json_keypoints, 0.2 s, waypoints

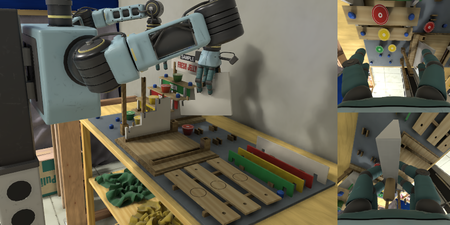R 500 -92 233, -1 7 -100, -87 -50 -2, 4, tips 19 -10 130, 19 11 131, -19 10 131, -19 -11 131. L 479 232 269, 0 0 -100, 0 -100 0, 112, tips 19 66 131, 19 -66 131, -19 -66 131, -19 66 131. Base. Camera -164 -862 477, 53 79 -31, 84 -55 3
{"right": {"points": [502.0, -100.5, 352.4, 510.8, -85.6, 233.0, 489.6, -97.8, 232.4], "thumb": [18.7, -9.7, 129.8], "index": [18.6, 11.0, 130.8], "middle": [-18.6, 10.0, 130.8], "ring": [-18.6, -10.6, 130.5]}, "left": {"points": [479.5, 231.9, 389.1, 479.2, 165.9, 269.2, 479.1, 297.6, 269.0], "thumb": [18.6, 66.1, 131.0], "index": [18.6, -66.1, 131.0], "middle": [-18.6, -66.1, 131.0], "ring": [-18.6, 66.1, 131.0]}, "base": [0.0, 0.0, 0.000]}

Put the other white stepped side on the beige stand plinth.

{"right": {"points": [464.5, -113.1, 352.0, 459.7, -97.7, 232.6, 446.6, -112.8, 232.9], "thumb": [18.6, 15.9, 113.7], "index": [18.6, -29.1, 99.6], "middle": [-18.6, -28.9, 99.7], "ring": [-18.6, 27.2, 101.6]}, "left": {"points": [479.5, 232.0, 389.1, 479.1, 166.1, 269.2, 479.1, 297.8, 269.1]}, "base": [0.1, 0.0, 0.000]}
